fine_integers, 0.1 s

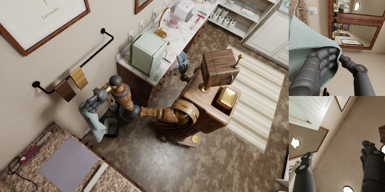R 314 -254 1057, 44 9 90, -75 58 31, 126, tips 0 -75 145, 23 74 147, 0 74 147, -23 74 147. L 542 632 1345, 6 100 0, 0 0 100, 5, tips 0 12 145, 23 -10 146, 0 -11 147, -23 -9 147. Camera 197 712 2105, 16 -40 -90, -82 -56 10
31404,-25377,105718,1340,4587,9460,12610,0,-7534,14507,2303,7371,14671,0,7371,14671,-2303,7372,14670,54198,63200,134516,668,21855,21905,453,0,1168,14518,2303,-950,14630,0,-1055,14706,-2303,-932,14659

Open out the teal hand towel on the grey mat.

31392,-25383,105720,1339,4587,9463,12610,0,-7528,14510,2303,7360,14675,0,7360,14675,-2303,7360,14675,54190,63189,134537,655,21820,21937,225,0,1117,14508,2303,-878,14633,0,-823,14610,-2303,-844,14623
